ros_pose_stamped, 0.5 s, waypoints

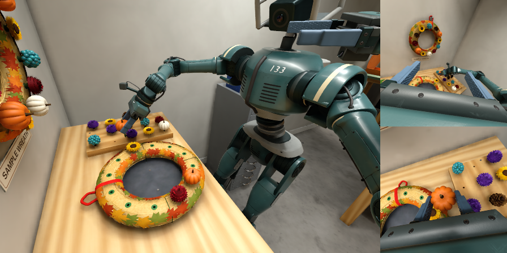R 598 -181 116, 64 -7 -77, -10 -100 0, 52. L 309 218 471, 71 -70 -7, -69 -71 12, 110. Base. Camera 649 443 473, -42 -75 -51, -89 46 5
right_pose: {position: {x: 0.5982, y: -0.1810, z: 0.1157}, orientation: {x: 0.939, y: -0.046, z: 0.341, w: 0.019}}
right_gripper: {position: 0.0523}
left_pose: {position: {x: 0.3091, y: 0.2179, z: 0.4705}, orientation: {x: 0.691, y: -0.239, z: 0.614, w: 0.296}}
left_gripper: {position: 0.1100}
base: {forward: 0.0000, left: 0.0000, turn_left: 0.000}

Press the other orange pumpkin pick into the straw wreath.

right_pose: {position: {x: 0.6405, y: -0.0944, z: 0.1034}, orientation: {x: 0.938, y: -0.045, z: 0.342, w: 0.018}}
right_gripper: {position: 0.0424}
left_pose: {position: {x: 0.3090, y: 0.2180, z: 0.4705}, orientation: {x: 0.691, y: -0.240, z: 0.614, w: 0.296}}
base: {forward: -0.0002, left: 0.0001, turn_left: 0.000}
